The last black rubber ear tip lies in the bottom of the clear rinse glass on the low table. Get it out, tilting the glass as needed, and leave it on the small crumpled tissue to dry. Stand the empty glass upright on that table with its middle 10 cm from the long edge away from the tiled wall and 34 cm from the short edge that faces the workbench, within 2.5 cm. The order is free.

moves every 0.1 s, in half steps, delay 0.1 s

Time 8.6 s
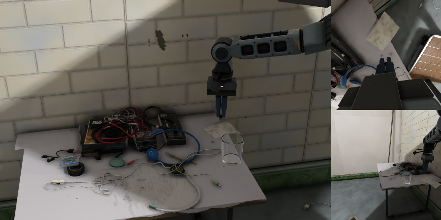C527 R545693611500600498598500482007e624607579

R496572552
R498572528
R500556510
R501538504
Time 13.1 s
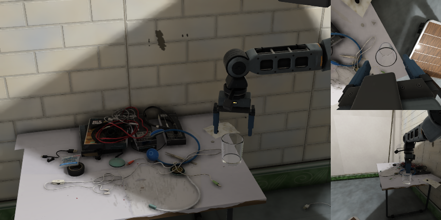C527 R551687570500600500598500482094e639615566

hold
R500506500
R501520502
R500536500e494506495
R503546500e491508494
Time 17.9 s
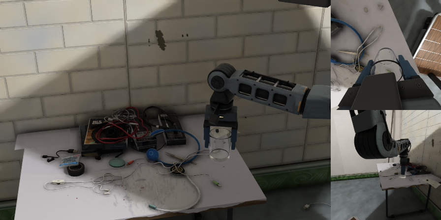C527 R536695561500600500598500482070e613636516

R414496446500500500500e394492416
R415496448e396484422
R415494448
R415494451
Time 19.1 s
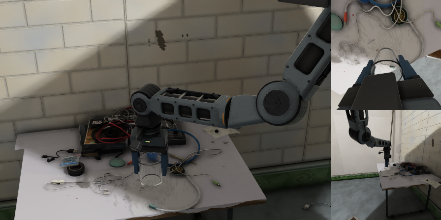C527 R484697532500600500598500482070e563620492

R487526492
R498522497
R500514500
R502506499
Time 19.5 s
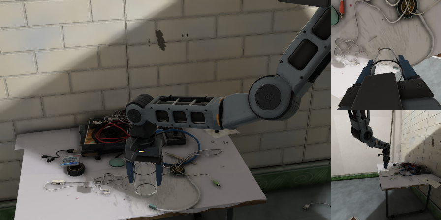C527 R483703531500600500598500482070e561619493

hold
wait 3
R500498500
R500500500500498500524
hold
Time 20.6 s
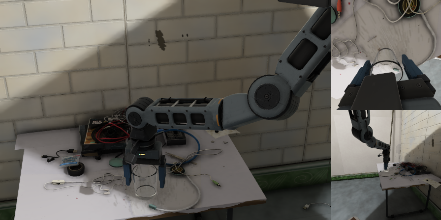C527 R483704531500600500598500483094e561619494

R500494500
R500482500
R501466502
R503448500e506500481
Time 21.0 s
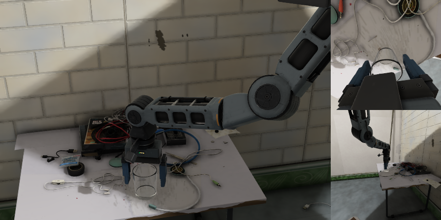C527 R482701531500600500598500483094e561619493

R502432499
R502414499
R501402502
R500406500
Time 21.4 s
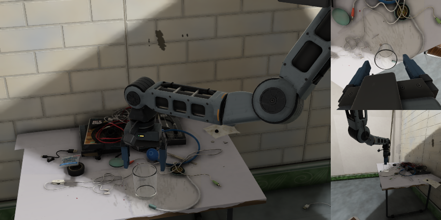C527 R483685531500600500599500483094e562619489

R500420500
R502442499
R503462500
R503480500500502500500
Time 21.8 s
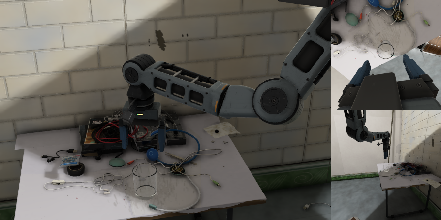C527 R483672530500600500599500483094e561618487

hold
hold
hold
hold
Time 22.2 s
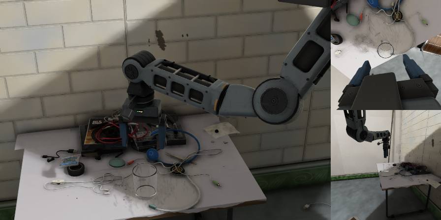C527 R483671530500600500598500482094e561618487

hold
hold
hold
hold
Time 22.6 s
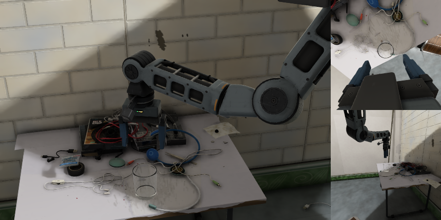C527 R483671530500600500598500482094e561618487

hold
hold
hold
hold
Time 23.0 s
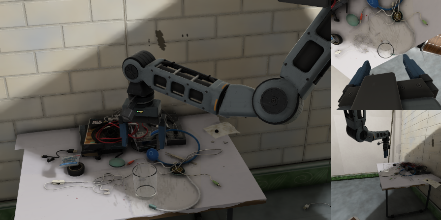C527 R483671530500600500598500482094e561618487

done
